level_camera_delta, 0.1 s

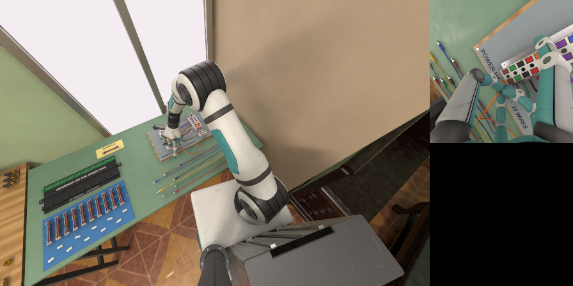R -256 780 461, -21 93 -29, 77 34 53, 3, tips 0 -8 133, 89 -29 145, 6 7 131, -7 8 133, -88 -29 145. Base. Camera 832, 0 85 52, 100 0 0

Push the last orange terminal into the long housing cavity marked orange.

R499498503500500500497t500504497i501500500m498499499r504496496l500500500 B500500500
